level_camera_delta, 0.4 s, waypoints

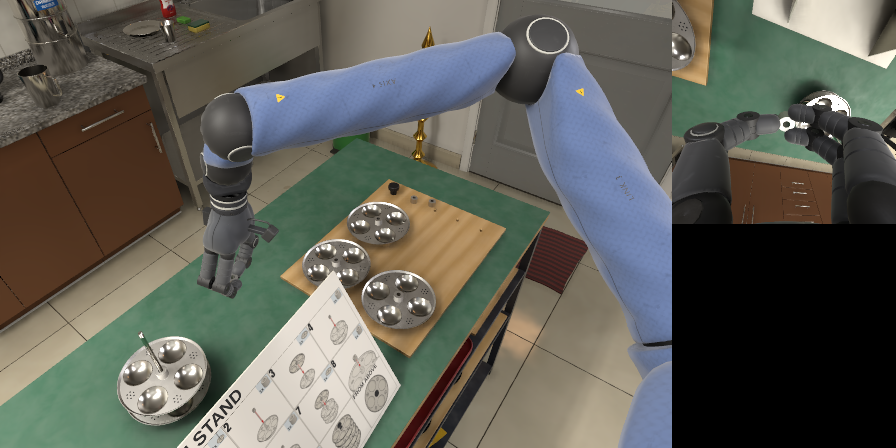R -222 667 576, -14 99 -6, -34 -11 -93, 6, tips 0 -16 158, 15 14 160, -15 12 159. Base. Camera 894, -3 68 74, 100 4 0

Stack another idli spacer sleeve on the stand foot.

R361476411498479501494t500508496i500490494m500494497 B500500500
